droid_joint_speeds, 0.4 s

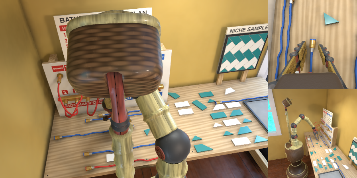R joints -12 4 38 101 -40 40 140, 550 -6 52, 16 -39 -91, -98 7 -21, 39. Torso joints 173. Base. Camera -318 268 1057, 73 -27 -62, -37 -93 -3

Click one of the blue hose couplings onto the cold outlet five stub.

[0.06, 0.12, -0.02, -0.04, 0.03, -0.03, -0.32, 0.68, 0.000, 0.000, 0.000, 0.000]
